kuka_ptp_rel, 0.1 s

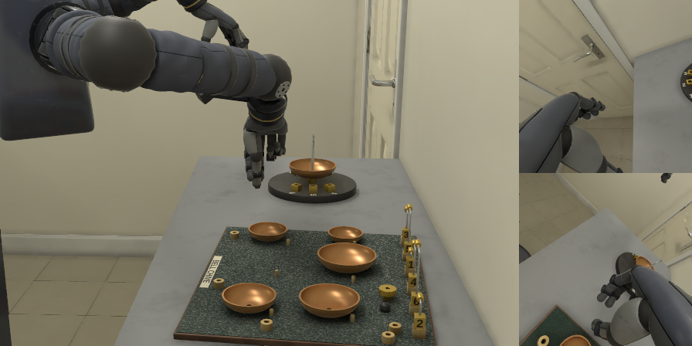R joints 62 101 -74 127 116 -50 -52, 344 -332 104, 1 0 -100, 41 91 0, 24, tips 15 27 125, 24 66 126, 6 66 125, -10 40 67, -21 39 60. L joints 94 39 -74 123 66 -98 78, 484 105 247, 0 0 -100, -100 0 0, 96, tips 15 12 123, 21 -106 124, 4 -106 125, -13 -107 122, -28 -104 102. Torso joints 701. Base. Camera -248 -1460 491, 45 85 -29, 88 -47 0

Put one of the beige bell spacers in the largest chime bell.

R: PTP_REL {A1 -0.45, A2 2.36, A3 -2.51, A4 -0.24, A5 2.42, A6 0.80, A7 -5.94}
R: GRIP(24.4)
